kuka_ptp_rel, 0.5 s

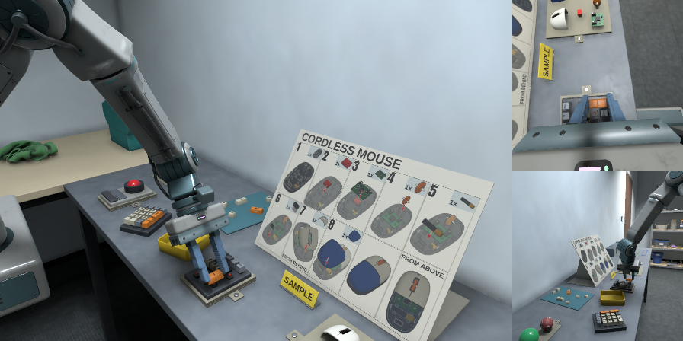R joints 59 44 41 125 87 -52 141, 431 -283 58, 2 -51 -86, -100 -4 0, 33. Torso joints 528. Camera 138 -791 505, 57 73 -38, 79 -62 -1

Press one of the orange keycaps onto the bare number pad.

PTP_REL {A1 -0.51, A2 2.68, A3 -0.70, A4 -0.45, A5 -2.70, A6 -0.73, A7 2.13}
GRIP(26.4)
